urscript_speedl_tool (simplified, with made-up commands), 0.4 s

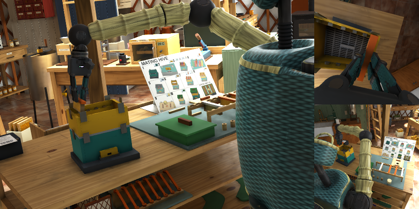R -339 387 1537, -15 98 -13, -89 -19 -42, 17. Base. Camera 654, -3 28 96, 99 10 0

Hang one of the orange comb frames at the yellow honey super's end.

speedl(in_tool([0.000, -0.010, 0.068, -0.02, -0.01, 0.02]), a=5)
rq_move(234)
set_base([0.000, 0.000, 0.000])
